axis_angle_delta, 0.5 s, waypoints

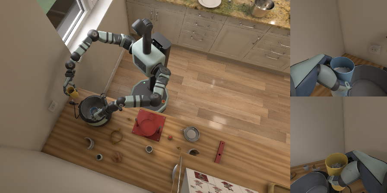R 690 -132 329, 8 81 -59, 100 -10 1, 47, tips 12 12 104, 17 72 107, 3 72 106, -10 71 102. L 663 99 295, 16 -59 -79, -98 -16 -9, 47, tips 13 -4 105, 17 -62 105, 3 -64 105, -11 -62 102. Base. Camera 634 622 1527, -25 -28 -93, -74 67 0

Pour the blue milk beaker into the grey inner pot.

right position: 0.0 0.1 0.0; rotation: 0.11 -0.62 -0.78 0.4; gripper: 3.3; thumb: 0.1 3.2 -0.9; index: -0.1 -0.7 0.0; middle: 0.0 -2.0 -0.5; ring: 0.0 -0.4 0.0
left position: -0.1 -0.3 0.1; rotation: 1.00 0.06 0.01 0.5; gripper: 3.2; thumb: 0.2 -3.6 -0.6; index: 0.0 2.1 -0.7; middle: 0.0 1.1 -0.3; ring: 0.0 0.5 -0.1
base: 0.0 0.0 -0.1
